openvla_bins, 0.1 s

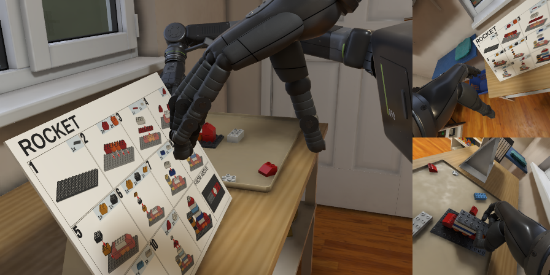R -72 -79 1199, 17 95 28, -29 32 -90, 16, tips 17 25 107, 18 67 108, 7 45 63, -10 43 56, -22 42 51. L 41 2 385, 3 95 32, 99 0 -10, 96, tips 15 12 123, 21 -106 124, 4 -106 125, -13 -107 122, -28 -104 102. Base. Camera 406, -3 -95 -32

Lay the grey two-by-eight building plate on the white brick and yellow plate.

130 129 127 128 128 128 2 128 128 128 128 128 128 128 128 128 128 128 128 128 128 128 128 128 128 128 128 128 255 128 128 128 128 128 128 128 128 128 128 128 128 128 128 128 128 128 128
